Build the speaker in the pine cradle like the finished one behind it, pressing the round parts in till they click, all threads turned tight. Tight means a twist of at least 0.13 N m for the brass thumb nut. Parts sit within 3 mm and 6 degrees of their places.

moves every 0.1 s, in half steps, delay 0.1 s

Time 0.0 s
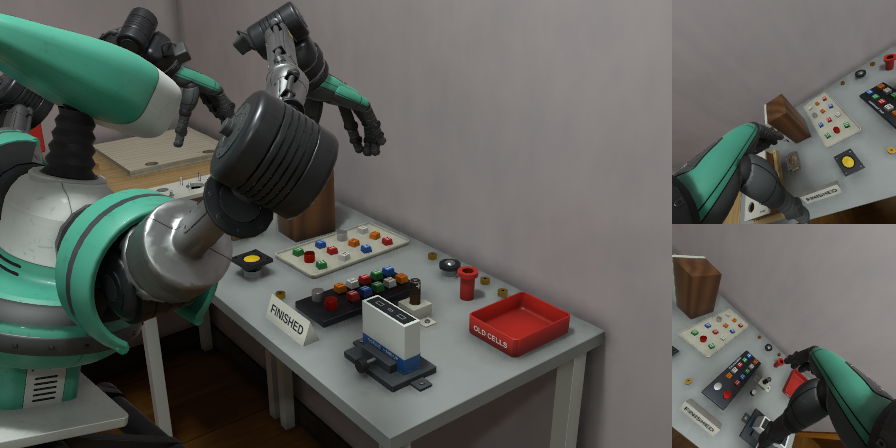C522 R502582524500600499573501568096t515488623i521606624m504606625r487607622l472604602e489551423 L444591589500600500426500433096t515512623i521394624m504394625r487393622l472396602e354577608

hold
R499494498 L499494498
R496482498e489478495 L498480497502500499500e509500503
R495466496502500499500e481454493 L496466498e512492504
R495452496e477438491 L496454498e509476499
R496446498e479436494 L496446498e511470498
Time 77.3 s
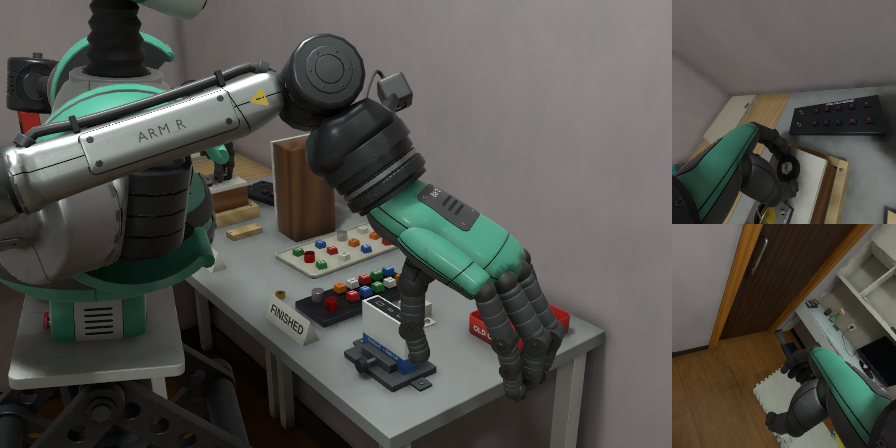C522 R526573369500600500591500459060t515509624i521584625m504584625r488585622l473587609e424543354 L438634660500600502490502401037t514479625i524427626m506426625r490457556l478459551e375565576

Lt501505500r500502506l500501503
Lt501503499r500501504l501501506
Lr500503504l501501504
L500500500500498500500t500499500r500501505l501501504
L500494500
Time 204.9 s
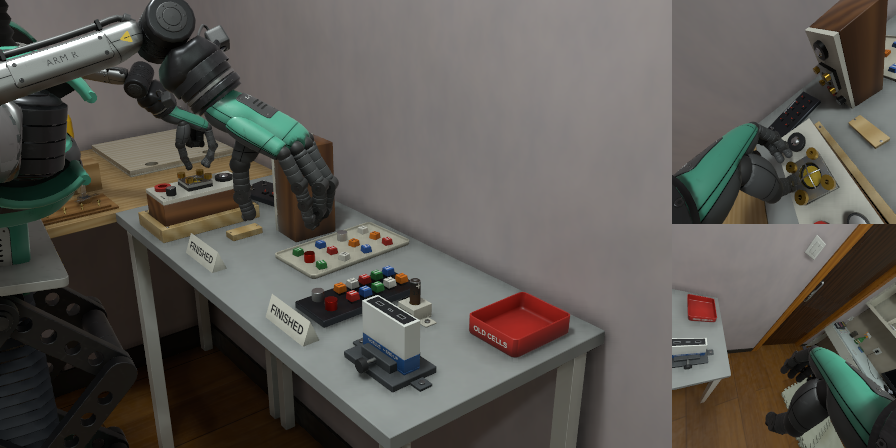C522 R487573443500600500598500480060t515509624i521584625m504584625r488585622l473587609e392543406 L425627656500600499422499438024t515473625i524434626m506433625r490460566l478460559e321559637

L503500501501396502500
L503500501501392502500e597492537
L501500502501392502500
L501496504501392504500
L500502500499392506500e610494513
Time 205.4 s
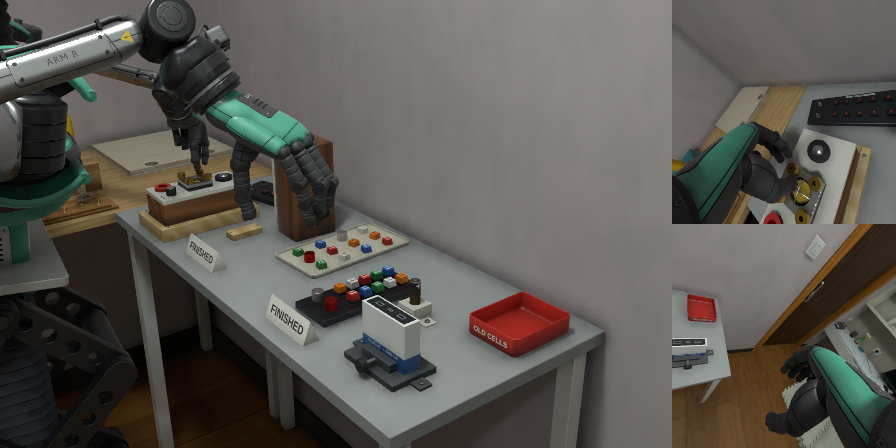C522 R487573443500600500598500480060t515509624i521584625m504584625r488585622l473587609e392542406 L426627657502600500506500400024t515473625i524434626m506433625r490460566l478460559e340558645

L502500499501418504500
L500498500501460502500
hold
hold
hold
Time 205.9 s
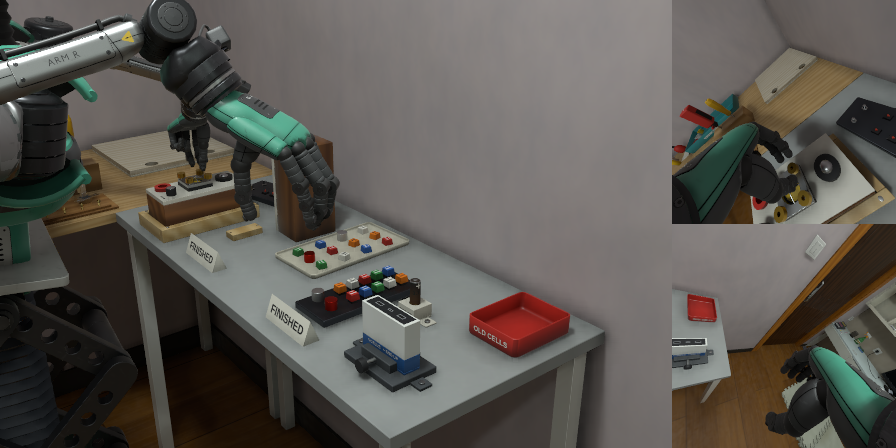C522 R488573443500600500598500480060t515509624i521584625m504584625r488585622l473587609e392542406 L426627657501600500551500414024t515473625i524434626m506433625r490460566l478460559e356558646

hold
L503506501
L503512501
L500516500
L500516500
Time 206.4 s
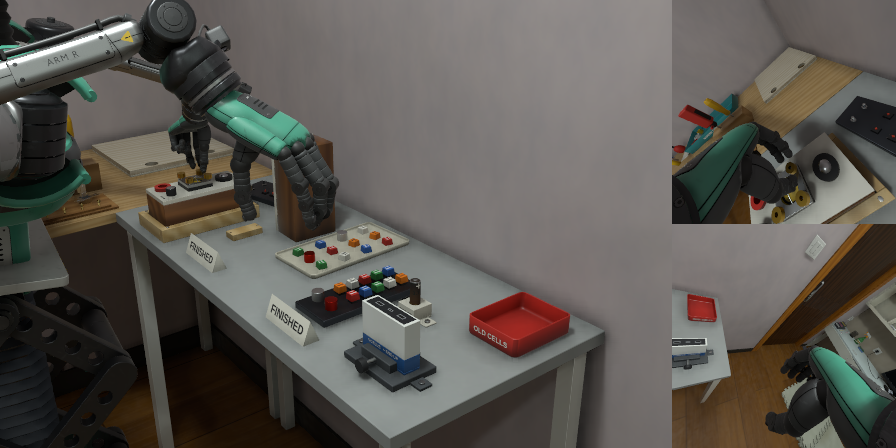C522 R488573443500600500598500480060t515509624i521584625m504584625r488585622l473587609e392542406 L426628657500600500551500414024t515473625i524434626m506433625r490460566l478460559e357558646

hold
hold
hold
L500500500t500494500i500506500m500505500
L498500501
Lt500494500i499507500m500505500
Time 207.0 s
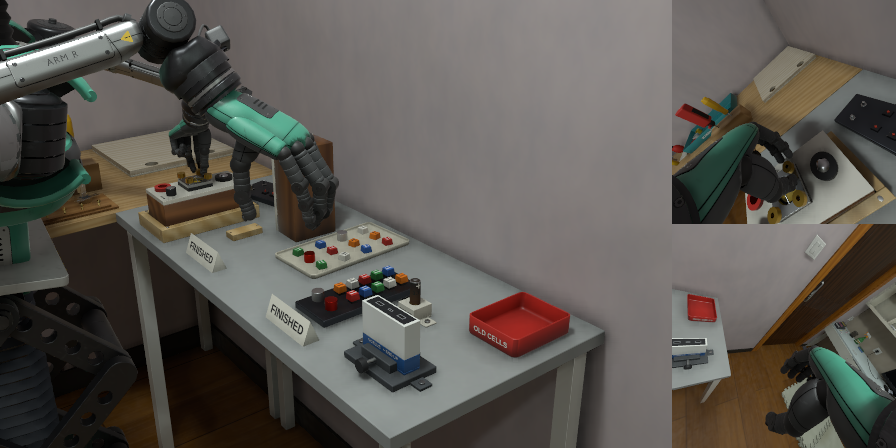C522 R487573443500600500598500480060t515509624i521584625m504584625r488585622l473587609e392542406 L426630657500600500550500414019t515471625i524437626m506435625r490460566l478460559e357559646

Lt500495500i499507500m500505500
Lt500495500i500507500m500505500
Lt500500499i500502499m500505500
Lt500495498i499504498m500502499
Lt501489496i498506497m500503497r500500498l501500498
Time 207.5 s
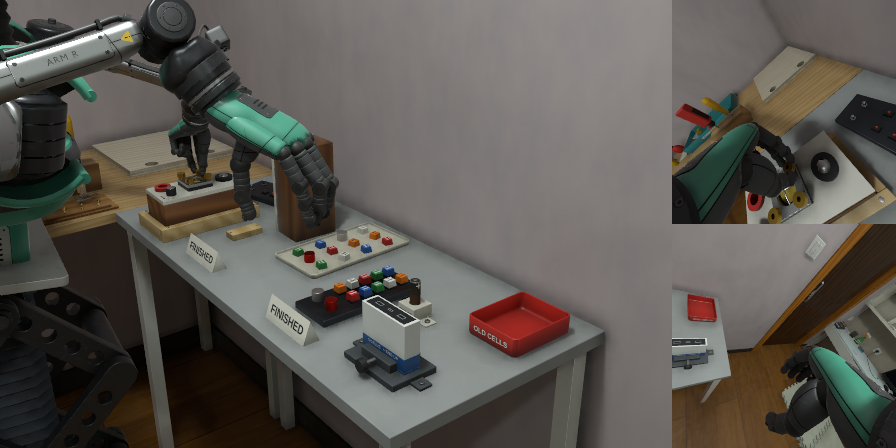C522 R487573443500600500598500480060t515509624i521584625m504584625r488585622l473587609e392542406 L426630657500600500551500414011t515468625i524442626m506441626r490460566l478460559e357559646

Lt501485496i498507498m500504497r500500497
Lt501488497i499506498l501500497
Lr500500497
Li499507498r500500497l500500498
Ll500500498
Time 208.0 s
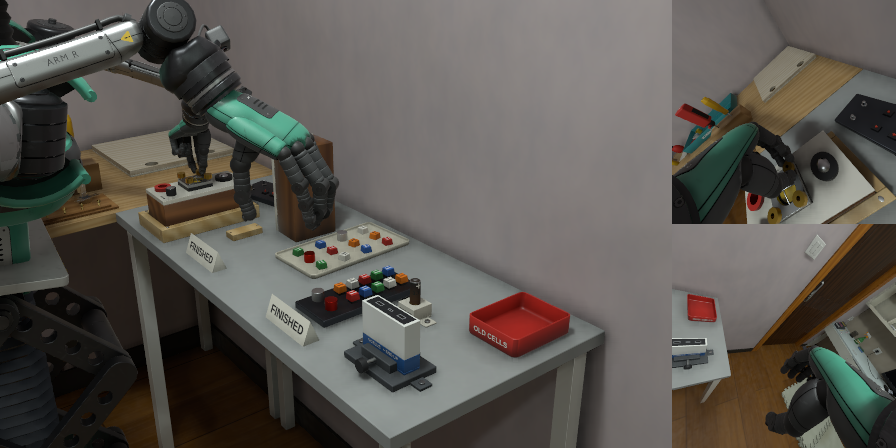C522 R487573443500600500598500480060t515509624i521584625m504584625r488585622l473587609e392542406 L426630657500600500550500414009t515466624i524443626m506441625r490460562l479460556e357559646

Lt501488496r500500497l500499498
L500498500500524500500l500499498
L498500501500566500500i498507497r500499497l500499498
L498500501499596498500l500499498
L497498499499606498500t501487496m499505498l500499498
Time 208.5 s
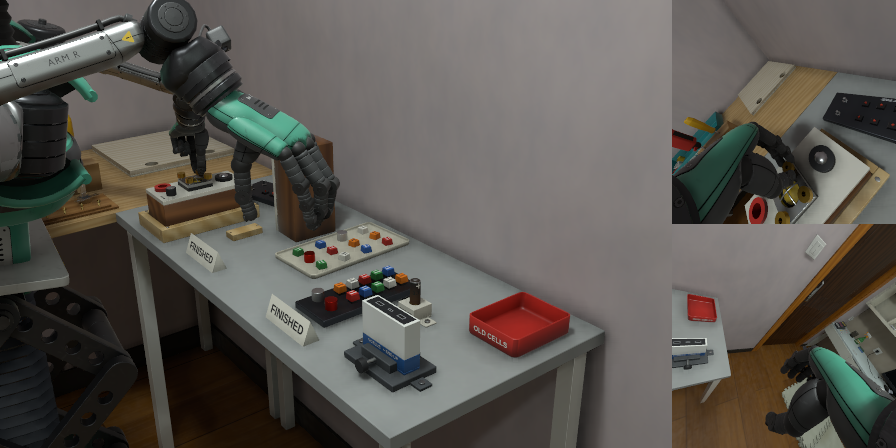C522 R488573443500600500598500480060t515509624i521584625m504584625r488585622l473587609e392542406 L426630657500600500521500402009t515466624i524443626m506441625r491459558l479459553e351559646

L497500499500608500500t501485495i499508497m499506498r499499499
L497500499500608500500r499499499
L500498500501604497500m500505498
L500498500501598497500r500499499
L498500501499592498500e456504477
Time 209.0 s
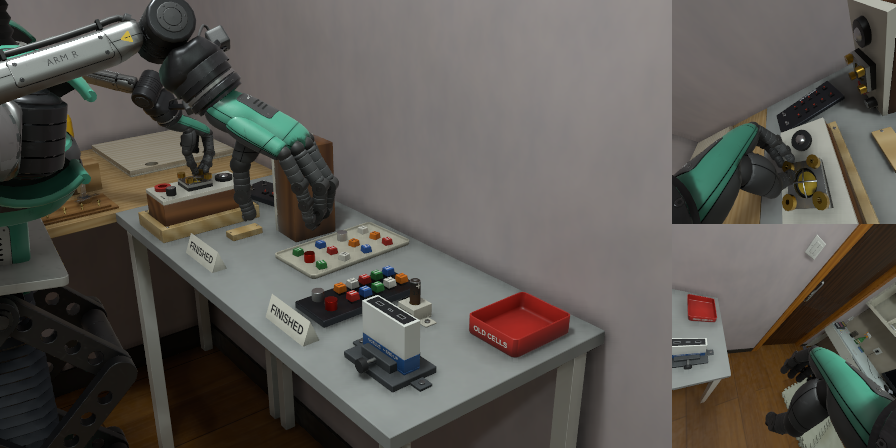C522 R487573443500600500598500480060t515509624i521584625m504584625r488585622l473587609e392542406 L426630657499600500432499427008t515465624i525443625m506441625r490458557l478458551e327560640

L498500501499584498500
L500498500498578497500
L501498502499576498500
L501498502499578498500
L501498502499578498500
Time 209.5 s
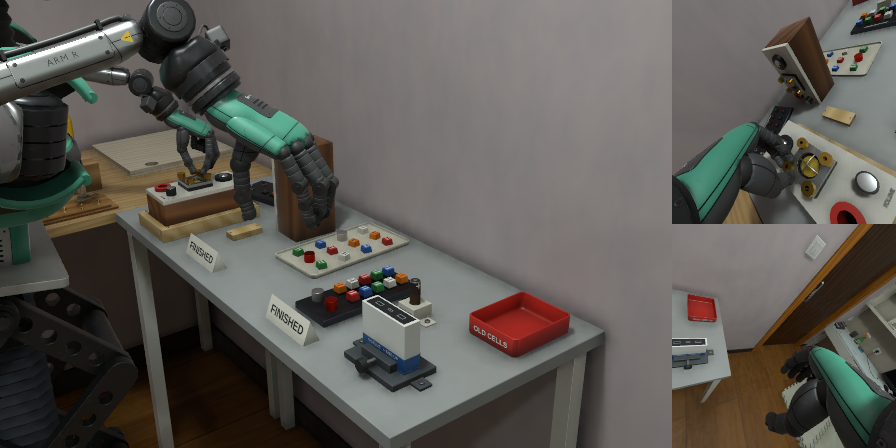C522 R487573443500600500598500480060t515509624i521584625m504584625r488585622l473587609e392543406 L425630657499600500400499493008t515465624i525443625m506441625r490458556l478458551e321560638

L501498502499584498500
L502498499499594498500
L503498501501602497500e578492530
L503498501502606499500
L503498501500608500500
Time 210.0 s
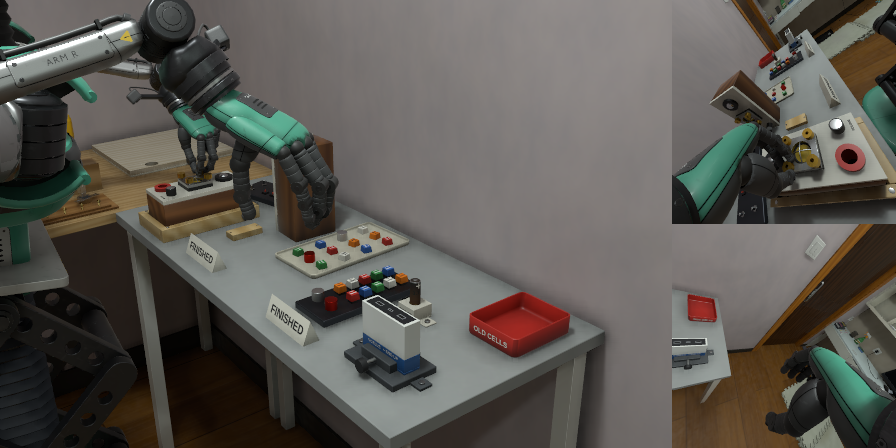C522 R487572444500600500598500480060t515509624i521584625m504584625r488585622l473587609e392543406 L425630658500600500428500569008t516465624i525443626m506441625r490458556l478458551e334560643

L502500499500610500500t501486496i497509497r500499500
L502498499501610502500e609496509
L502498499501610502500
L502498499501610502500
L502500499501608502500e577494489
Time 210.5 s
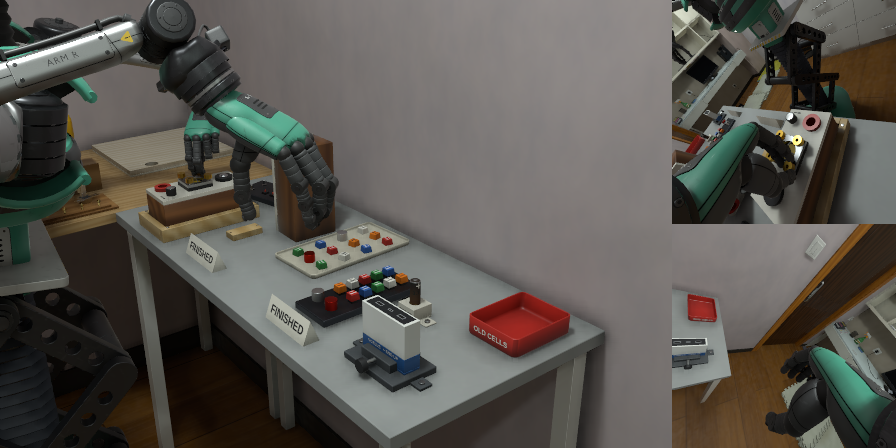C522 R487573444500600500598500480060t515509624i521584625m504584625r488585622l473587609e392543406 L426630657501600500518500598008t516465625i524443626m506442625r490457556l478458551e360559646

L502500499502608503500
L501498497502610503500
L499500498501590502500t500492498i499506498m500503499
L499500498501548502500t500499500i500501500m500501500
Lt500501500i500499500m500499500
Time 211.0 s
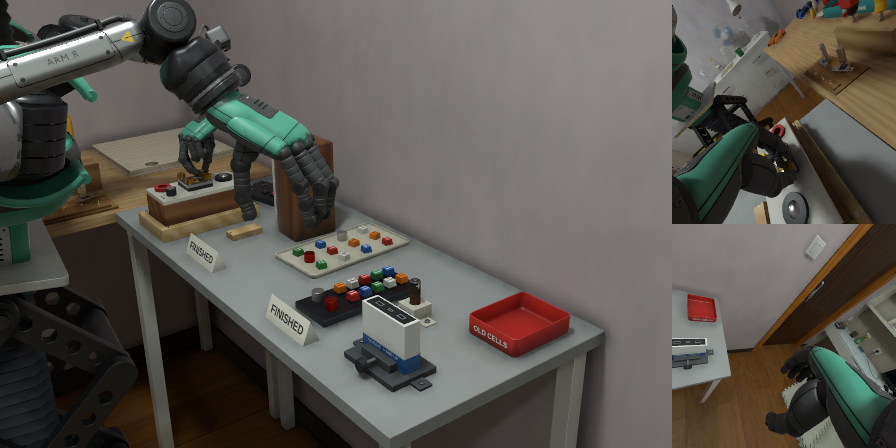C522 R488573443500600500598500480060t515509624i521584625m504584625r488585622l473587609e392542406 L426630657501600499588500548008t516465625i525442626m506441625r490457556l478458551e374557644

L498500501502504503500t500501500i500498500m500498500
L499500503501502502500t500502500i499498500m500497500
L500500500t500502500i500497500m500497500
Lt499506499i499492499m500492500r500501502l500501502
Li500493499r500500504l500501503
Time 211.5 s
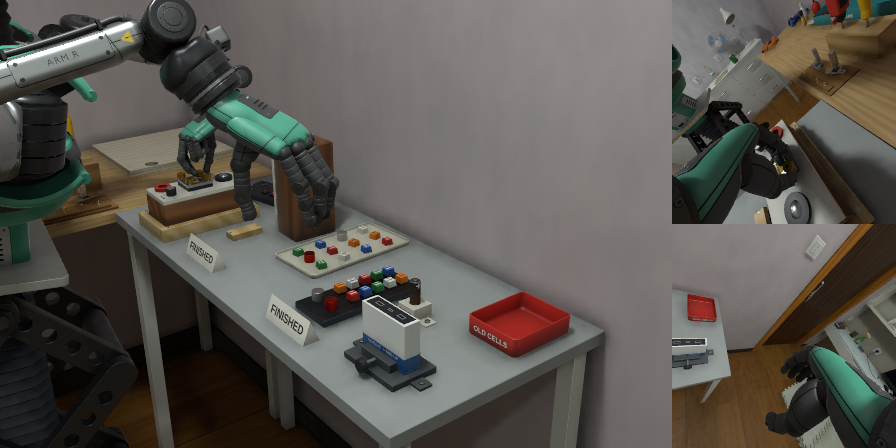C522 R488573443500600500598500480060t515509624i521584625m504584625r488585622l473587609e392542406 L426630657500600500589500546015t517469625i524439626m506438625r490457556l478458551e374557644

L498494501i499495499m500497500r500501505l500501503
L498484501t499501500i500499500m501497501r500501503l501502505e500484500
L498476501500486500500m501499501r500503504l501501504e494488502
L500482500500448500500m501500500r500502504l501501504e488500503
L498494501500412500500m500501500e473508506
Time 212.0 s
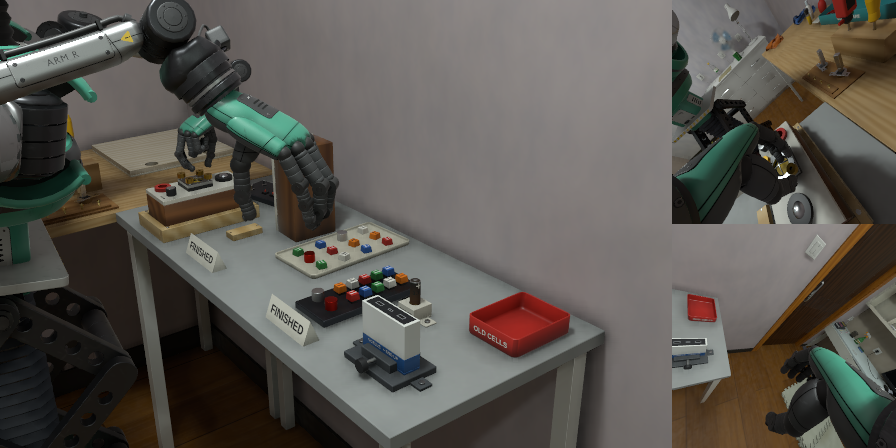C522 R488573443500600500598500480060t515509624i521584625m504584625r488585622l473587609e392543406 L426627657500600500585500553025t515473624i524433625m506433625r490460563l479461557e374556644

L499500503500394500500r500500502
L498500501500392500500r500500502l500500501
L497498499500392500500
L497498499500392500500e411498504
L497498499500392500500
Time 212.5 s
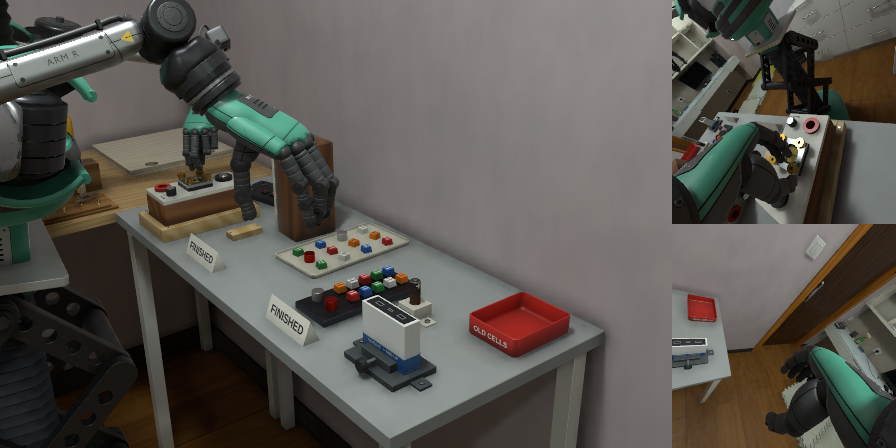C522 R488573443500600500598500480060t515509624i521584625m504584625r488585622l473587609e392542406 L426627657500600501505499600024t515473624i524434625m506434625r490460566l479461560e361558646

L499498498499392498500
L499500498499392498500
L499500498500392500500
L498500497500392500500
L499498496502396499500
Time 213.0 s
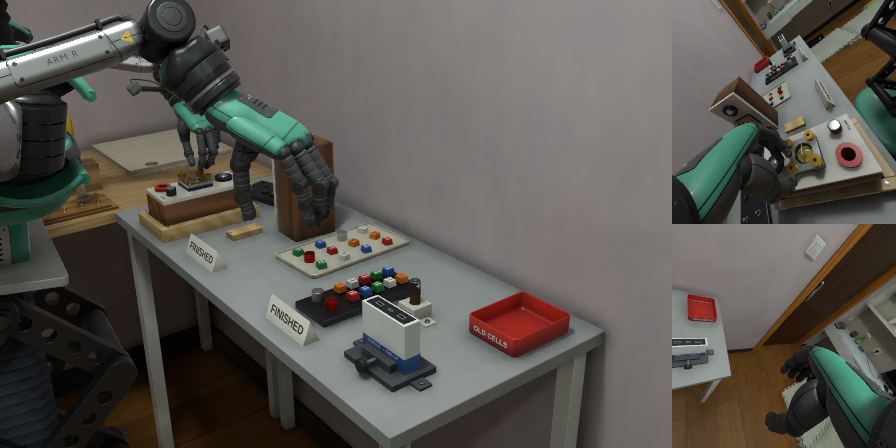C522 R487573443500600500598500480060t515509624i521584625m504584625r488585622l473587609e392542406 L425627658498600500419499559024t515473624i524434625m506434625r490460566l479461560e335559643

L501498497502406499500
L501498497502414499500e456506477
L501500497500418500500
L501500497499420498500
L502498499500420500500
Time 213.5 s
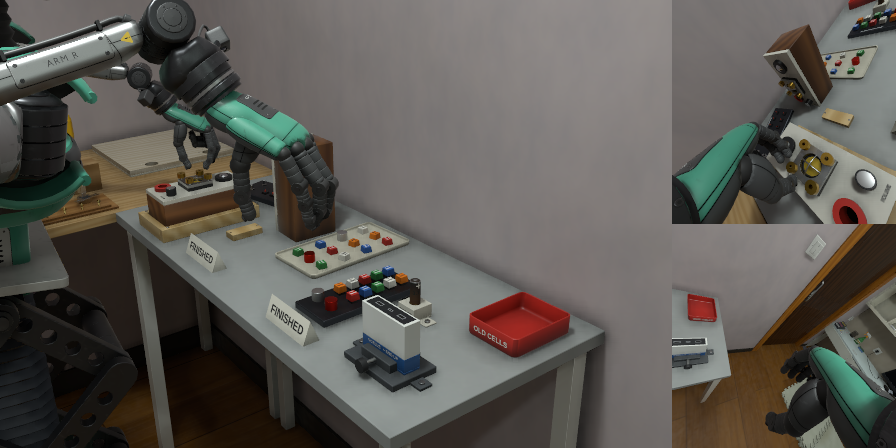C522 R487573443500600500598500480060t515509624i521584625m504584625r488585622l473587609e392543406 L425627657499600500402499480024t515473624i524434625m506434625r490460566l479461560e320560637

L502498499500416500500
L503498501502410499500
L503500501503402501500
L504500502501396502500
L502500503501392502500e597492537
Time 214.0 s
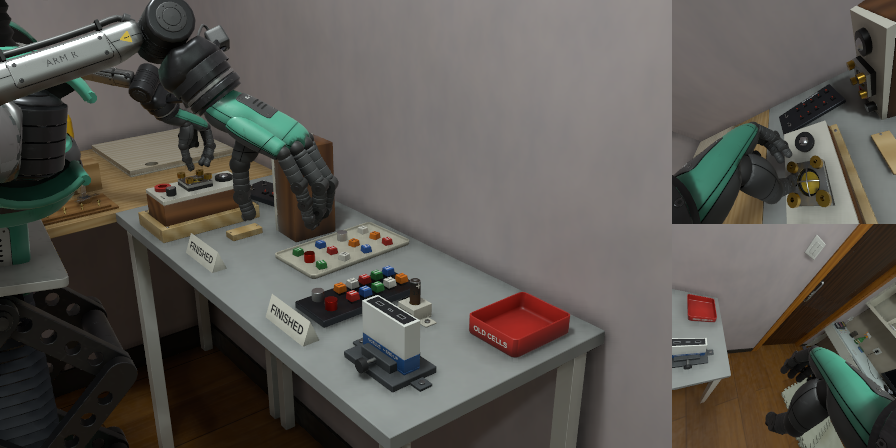C522 R487573443500600500598500480060t515509624i521584625m504584625r488585622l473587609e392543406 L425627656500600499447500415024t515473624i524434625m506434625r490460566l479461560e325560639

L501500502501390502500
L501496502502392503500
L500502500499392506500e608492514
L500500500499414503500
L502498499499456503500
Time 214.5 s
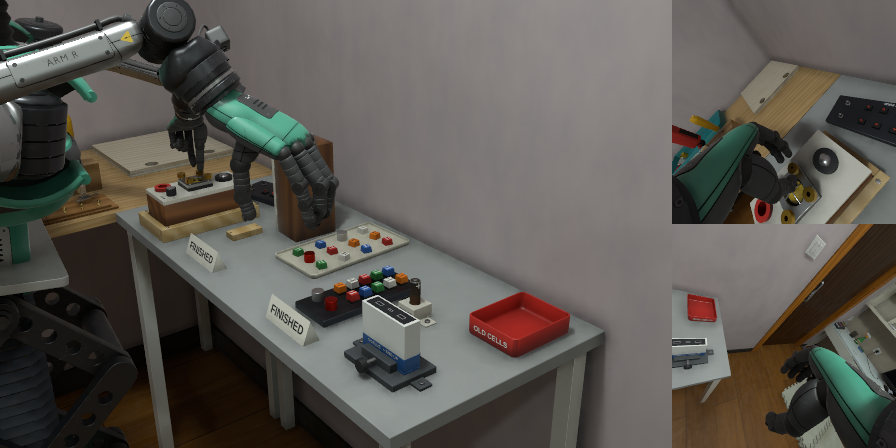C522 R487573443500600500598500480060t515509624i521584625m504584625r488585622l473587609e392542406 L426627657501600500541500409024t515473624i524434625m506434625r490460566l479461560e351558646

hold
hold
hold
hold
L501506502
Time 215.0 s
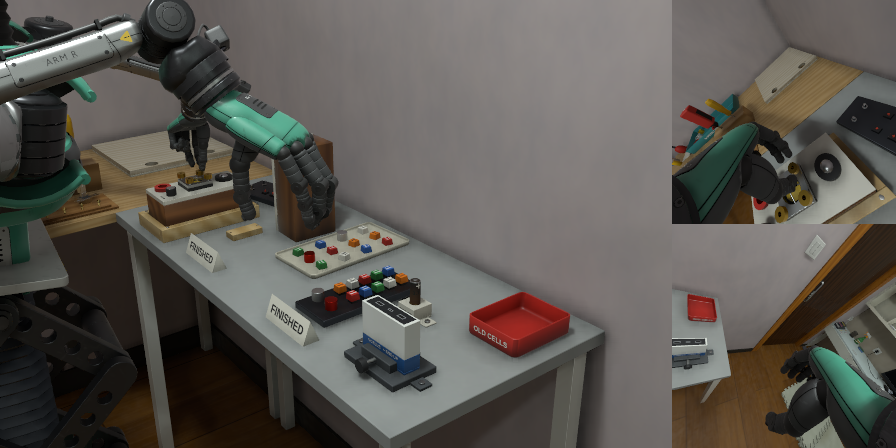C522 R487573443500600500598500480060t515509624i521584625m504584625r488585622l473587609e392542406 L426627656500600500550500414024t515473624i524434625m506434625r490460566l479461560e356558646

L501514502
L501518502
L500516500
L500510500
hold
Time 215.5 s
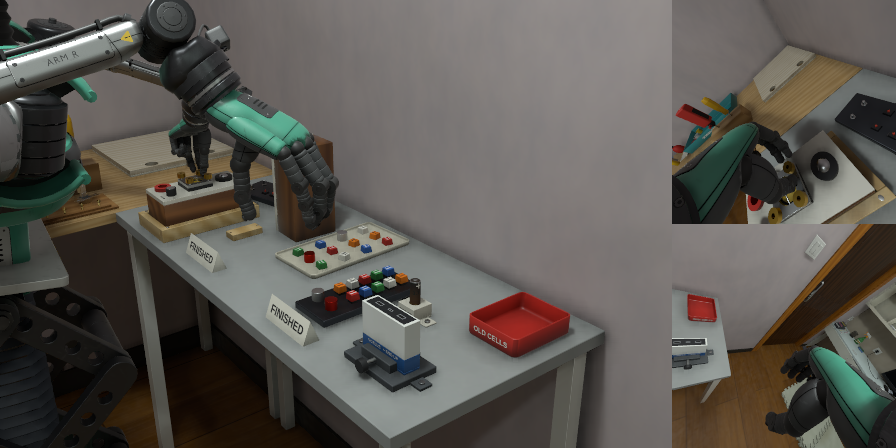C522 R487573443500600500598500480060t515509624i521584625m504584625r488585622l473587609e392542406 L426630657500600500550500414024t515473624i524434625m506434625r490460566l479461560e357559646

hold
Lt500497500i500503500m500503500
Lt500495500i500505500m500505500
L498498501m500505500
Lt500496500i500505500m500505500
Lt500496500i500505500m500505500
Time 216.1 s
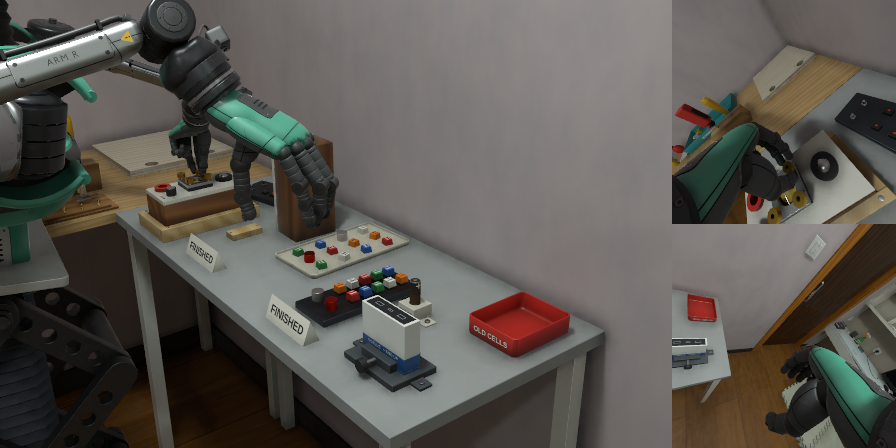C522 R487573443500600500598500480060t515509624i521584625m504584625r488585622l473587609e392542406 L426630657500600500550500414015t515469624i524438625m506439625r490460566l479461560e357559646

L500500500t500496500i500505500m500505500
Lt500501500i500505500m500500499
Lt500498499i500502500m500502499
Lt500490497i499504499m500505498r500499499l500500499
Lt501482494i498506497m499509497r500500497l500500497
Ll501500497
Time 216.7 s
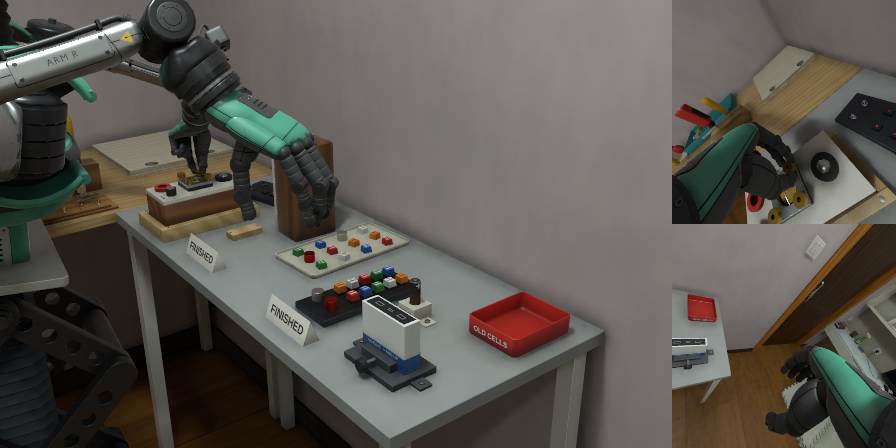C522 R487573443500600500598500480060t515509624i521584625m504584625r488585622l473587609e392542406 L426630657500600500550500414011t515468624i524443626m507441625r490460566l479461560e357559646

Li498507497r500500497
Lt501485495r500500497l501499497
Lr500500497
Lr500500497
Lr500500497l500500498
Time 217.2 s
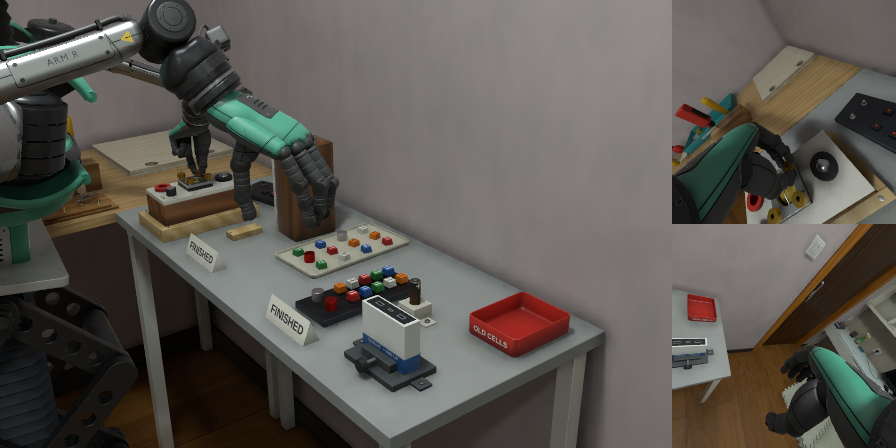C522 R488573443500600500598500480060t515509624i521584625m504584625r488585622l473587609e392542406 L426631657500600500550500414008t515466624i524443625m506442625r490460561l479460555e357559646

hold
L500498500500508500500r500499497l500500498
L498498501500544500500
L497500499499584498500
L497500499501604497500r499499499l500499499
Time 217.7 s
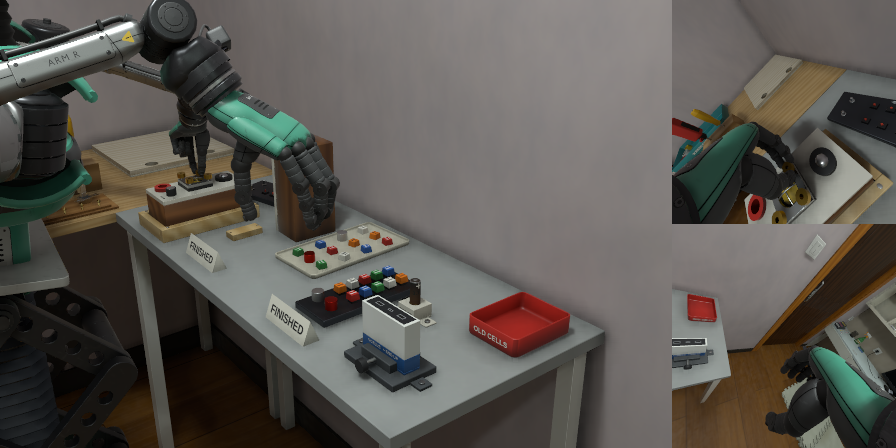C522 R488573443500600500598500480060t515509624i521584625m504584625r488585622l473587609e392543406 L426630657500600499531500405008t515466624i523443625m506442625r491459557l479460552e354559646

L497498499501608497500t501482494i499508497m500508496
L497500499499608498500t501480493i498509497m500509496r499499499
L498500501500608500500t501479492i498510496m500510495r500498499l500499499
L498498501501602497500
L497500499501596497500i498511496
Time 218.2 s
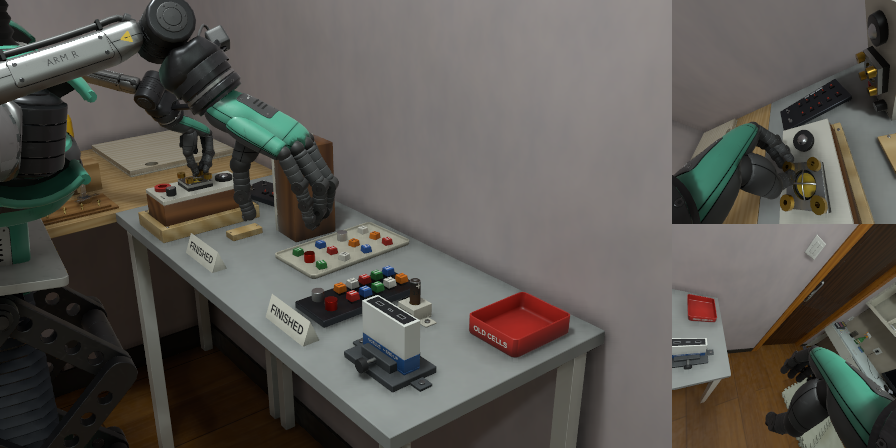C522 R487573443500600500598500480060t515509624i521584625m504584625r488585622l473587609e392542406 L426631657499600500438499422008t516465624i524443625m506442625r490458556l478458551e329560641

L498500501499588498500e468504481
L500498500499580498500
L500498500499576498500
L500500500499576498500
L500498500499576498500
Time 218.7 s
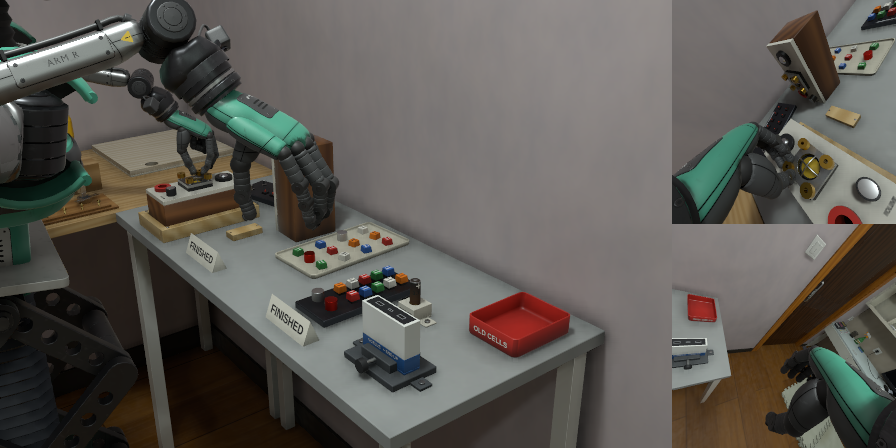C522 R488573443500600500598500480060t515509624i521584625m504584625r488585622l473587609e392543406 L425631657499600500401499486007t516465624i524443625m506442625r490457556l478458551e321560637

L500498500499580498500
L500498500499588498500t499486496i498508497m500507497
L501498502499598498500e568492529
L501498502501604497500
L501498502501606497500t498483494i498509496
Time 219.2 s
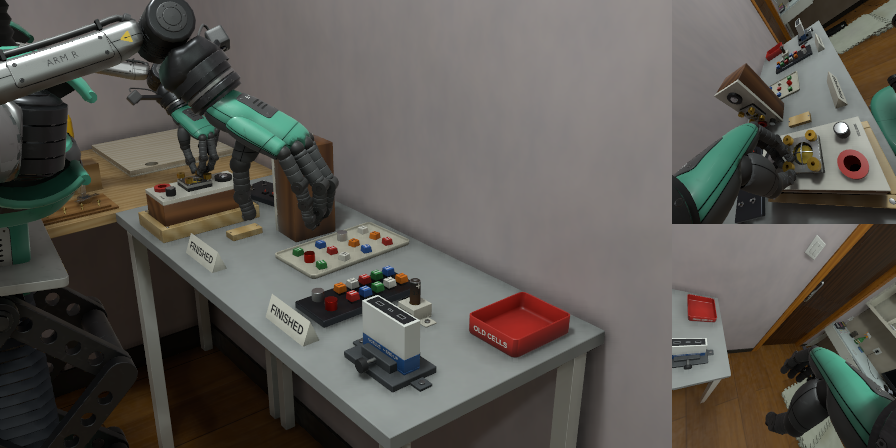C522 R487573443500600500598500480060t515509624i521584625m504584625r488585622l473587609e392543406 L425631657499600500421499562008t516465624i524442626m506442625r490457556l478458551e332560642

L502498499499592498500t498482493i498511496m500509496
L502498499500570500500t498480492i498512495m500510495
L500498500500556500500t497480492e559494506
L500500500500554500500t495480492m500509496
L501498502503554501500i497511496
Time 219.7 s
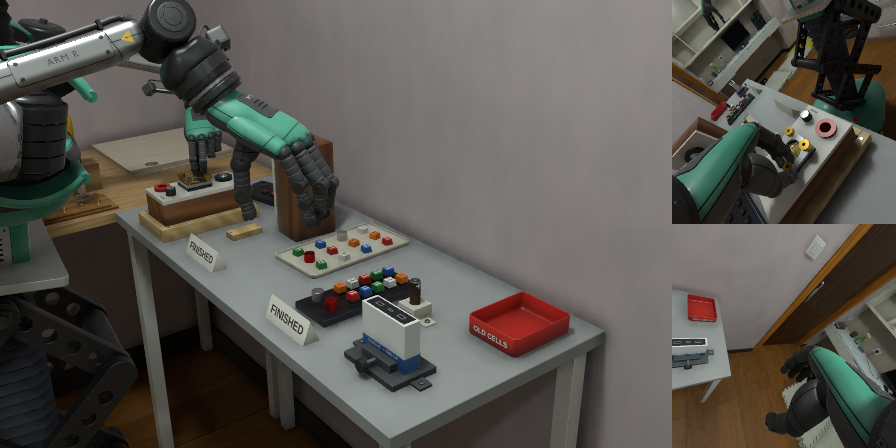C522 R487573444500600500598500480060t515509624i521584625m504584625r488585622l473587609e392543406 L425631657500600499480501598007t519465624i525443625m506442625r490457556l478458551e352559646

L502500499503554501500
L502500499500554500500t493481492
L500500500500554500500
L500500500501554502500t491481492
L500500500503552501500e535496496
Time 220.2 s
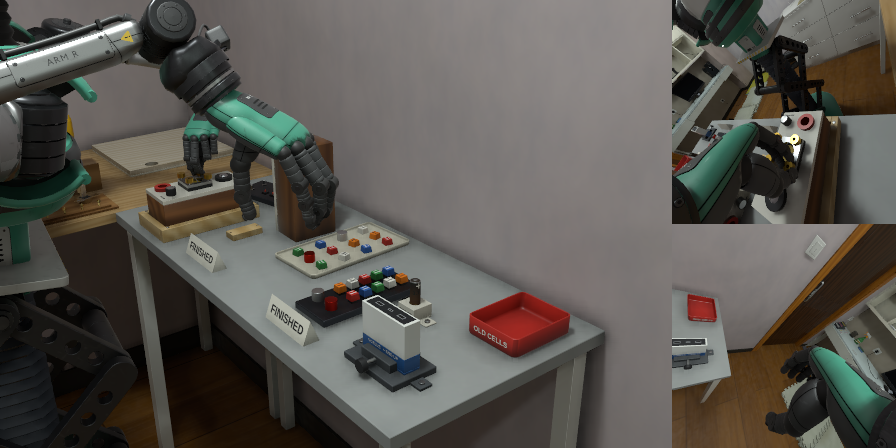C522 R488573443500600500598500480060t515509624i521584625m504584625r488585622l473587609e392543406 L426631657501600499529500596007t518465624i524442626m506443625r490457556l478458551e364559646

L500500500503552501500
L497500499500554500500
L498500501500554500500
L498500501500554500500e521490496
L498500501500552500500
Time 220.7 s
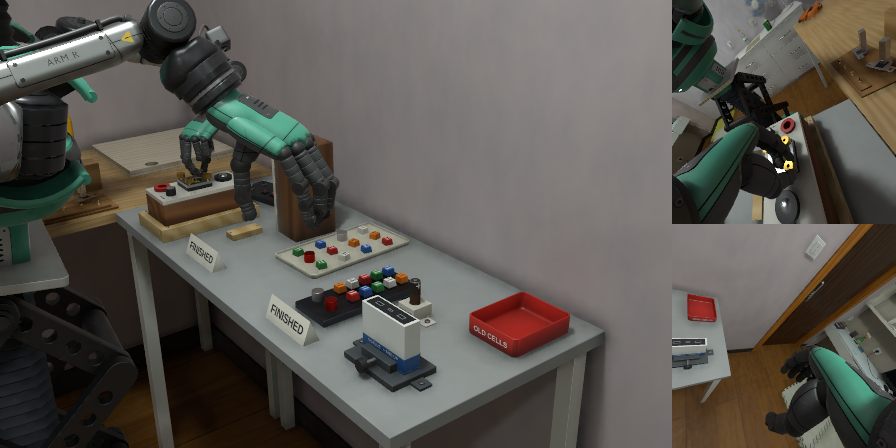C522 R488573443500600500598500480060t515509624i521584625m504584625r488585622l473587609e392543406 L426631657500600500571500571008t517465624i524441626m506444625r490457556l478458551e372558645

L498500501501552502500t493480493i497514495m500506497
L498500501503536501500t501481493i497516494
Lt508482494i498513495m499505497
Li498513495m499505497
L502502506500500500500
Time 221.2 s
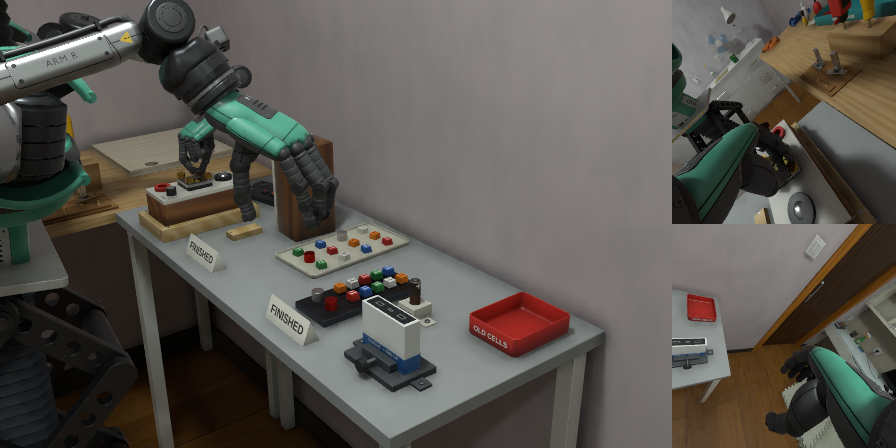C522 R487573443500600500598500480060t515509624i521584625m504584625r488585622l473587609e392543406 L426630656500600500589500546000t507457621i525442626m506448623r490457556l478458551e374557644

hold
Lt509486495m500507497
L499502506
L499498506t508490497i497511497m500505498r500501501l500501501
L499492506t507499500i498505498m500500499r500501504l501503503
L499486506t506507503i499501500m500495501r500501506l501502507
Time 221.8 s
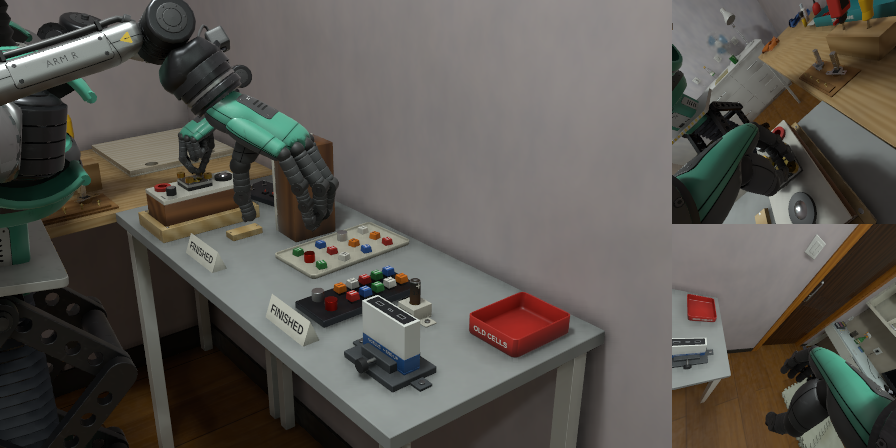C522 R487573443500600500598500480060t515509624i521584625m504584625r488585622l473587609e392543406 L426630656500600500589500545000t509457621i524442626m506446624r490458556l478459551e374557644

L501484504t506508503m500496501r500502508l501502507
L501488502t504513502i500491500m500491501
Lt501511501i500490500m500491501l500500503
Lt500508500i500492500r500500502
L500498500500496500500m500496500
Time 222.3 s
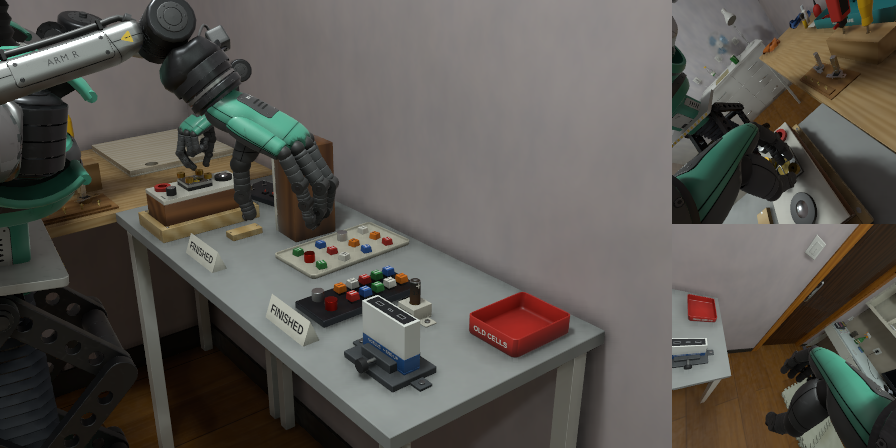C522 R487573443500600500598500480060t515509624i521584625m504584625r488585622l473587609e392543406 L426627657500600500589500546019t515470625i524436625m506436625r490460565l479461559e374556644

L500498500500468500500
L498500501500432500500e485502503
L498500501500412500500
L498498501500406500500
L498500501500404500500
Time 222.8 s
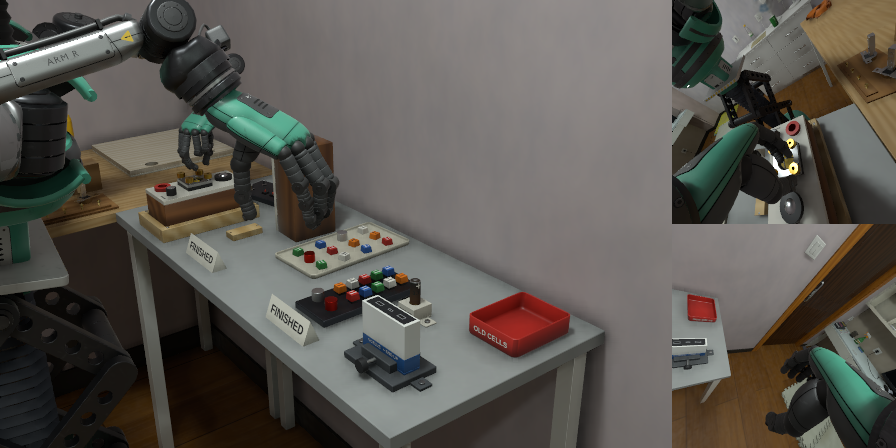C522 R488573443500600500598500480060t515509624i521584625m504584625r488585622l473587609e392542406 L426627657499600500556500583024t515473624i524434625m506434625r490460566l479461560e371556645

L498500501499404498500e433502508
L497500499499406498500
L499498498500408500500
L499498498500438500500
L499498498499474498500
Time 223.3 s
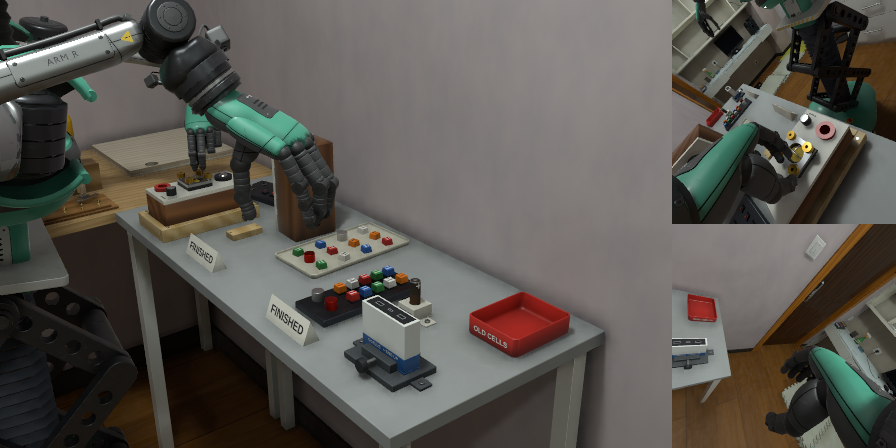C522 R487573443500600500598500480060t515509624i521584625m504584625r488585622l473587609e392542406 L425627657499600500475500597024t515473624i524434625m506434625r490460566l479461560e353558646

hold
hold
L499508503
L499514506
L499518506
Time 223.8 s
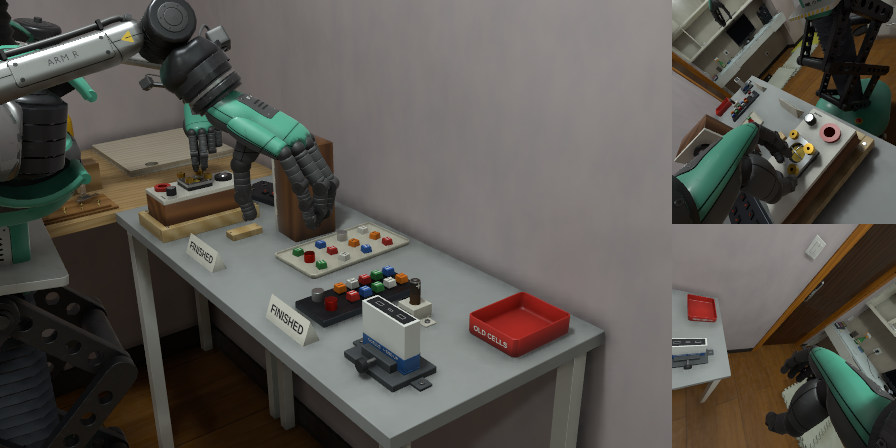C522 R488573443500600500598500480060t515509624i521584625m504584625r488585622l473587609e392542406 L425628658500600500470500595024t515473624i524434625m506434625r490460566l479461560e350558646

L501516502t500497500i500503500m500503500
L500510500t500495500i500505500m500505500
L501504497t500495500i500506500m500505500
Lt500496500i500506500m500505500
Lt500496500i500506500m500505500
